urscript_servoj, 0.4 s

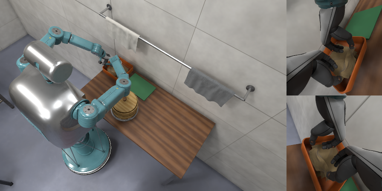R joints 76 1 -95 58 58 -55 42, 554 42 67, -15 -8 -99, 89 42 -17, 27, tips 15 26 124, 21 68 125, 4 68 125. L joints 89 29 -114 83 67 -41 44, 545 132 67, -16 7 -99, -90 41 17, 28, tips 15 -26 124, 21 -68 125, 4 -68 125. Torso joints 366. Base. Camera -130 -669 1372, 42 27 -87, 62 -78 6
servoj([1.3350, 0.0232, -1.6506, 1.0203, 1.0185, -0.9579, 0.7258]) # right
rq_move(182) # right
set_thumb([0.015, 0.026, 0.124]) # right
set_index([0.021, 0.068, 0.125]) # right
set_middle([0.004, 0.068, 0.125]) # right
servoj([1.5461, 0.5031, -1.9827, 1.4420, 1.1644, -0.7171, 0.7736]) # left
rq_move(182) # left
set_thumb([0.015, -0.026, 0.124]) # left
set_index([0.021, -0.068, 0.125]) # left
set_middle([0.004, -0.068, 0.125]) # left
set_torso([0.366])
set_base([0.000, 0.000, 0.0000])

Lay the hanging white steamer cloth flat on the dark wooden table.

servoj([1.3787, 0.0430, -1.6212, 1.0767, 1.0388, -1.0173, 0.7296]) # right
rq_move(173) # right
set_thumb([0.015, 0.024, 0.124]) # right
set_index([0.021, 0.069, 0.125]) # right
set_middle([0.004, 0.069, 0.125]) # right
servoj([1.5954, 0.5271, -1.9585, 1.4881, 1.2062, -0.7691, 0.7532]) # left
rq_move(169) # left
set_thumb([0.015, -0.023, 0.124]) # left
set_index([0.021, -0.069, 0.125]) # left
set_middle([0.004, -0.070, 0.125]) # left
